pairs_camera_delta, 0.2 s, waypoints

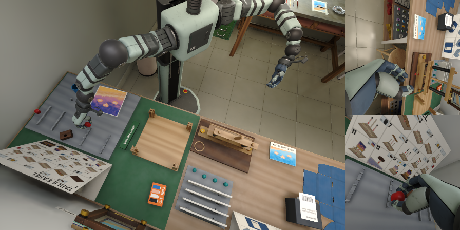R -447 49 864, 1 39 92, -75 62 -25, 17, tips 13 23 104, 20 53 105, 5 54 105, -9 36 47. L 538 -168 888, -73 63 -27, -24 -61 -76, 20, tips 12 -23 105, 18 -55 105, 4 -55 105, -10 -56 102. Base. Camera 962, 3 -42 -91

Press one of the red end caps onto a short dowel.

R: position x=+86 y=+0 z=-38 rotation rx=+0.5 ry=-1.6 rz=-8.4 grip=-14 thumb thumb_x=+2 thumb_y=+19 thumb_z=-7 index index_x=-1 index_y=-9 index_z=-3 middle middle_x=+0 middle_y=-11 middle_z=-4 ring ring_x=+0 ring_y=-1 ring_z=+1 | L: position x=+0 y=+0 z=+0 rotation rx=-0.2 ry=+0.3 rz=+0.0 grip=-1 thumb thumb_x=+0 thumb_y=+0 thumb_z=+0 index index_x=+0 index_y=+0 index_z=+0 middle middle_x=+0 middle_y=+1 middle_z=+0 ring ring_x=+0 ring_y=+0 ring_z=+0 | base forward=+1 left=+0 turn_left=+0.0
